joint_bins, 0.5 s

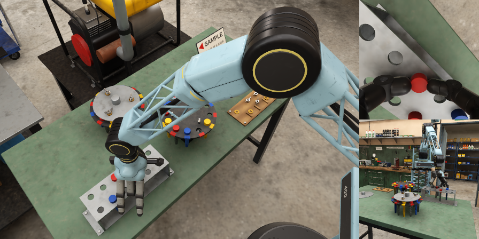R joints 3 50 10 92 -12 39 -93, 785 47 120, 0 0 -100, -27 96 0, 20, tips 0 -23 157, 30 111 168, 0 21 159, -30 110 168. Torso joints 649. Base. Camera 499 382 1036, 21 -56 -80, -94 -35 0

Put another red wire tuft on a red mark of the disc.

137 102 140 128 127 155 108 9 128 128 128 128 122 131 128 127 127 128 119 133 128 128 128 128
